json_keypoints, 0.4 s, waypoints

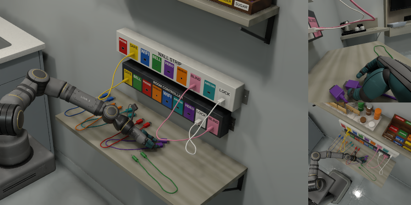R 549 -242 21, 72 -38 -58, -46 -89 0, 17, tips 13 19 105, 13 60 105, 5 36 63. Base. Camera -462 -1205 1139, 60 58 -55, 71 -70 3
{"arm": {"points": [462.4, -196.8, 89.7, 557.8, -226.2, 20.6, 540.8, -258.8, 20.6], "thumb": [12.8, 18.8, 104.7], "index": [13.1, 60.2, 105.2], "middle": [5.3, 36.3, 62.6]}, "base": [0.0, 0.0, 0.000]}

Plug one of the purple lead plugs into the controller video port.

{"arm": {"points": [464.8, -198.4, 78.4, 560.4, -227.5, 9.4, 543.2, -260.3, 9.4], "thumb": [13.1, 19.5, 104.8], "middle": [5.3, 36.3, 62.7]}, "base": [0.1, 0.0, 0.000]}
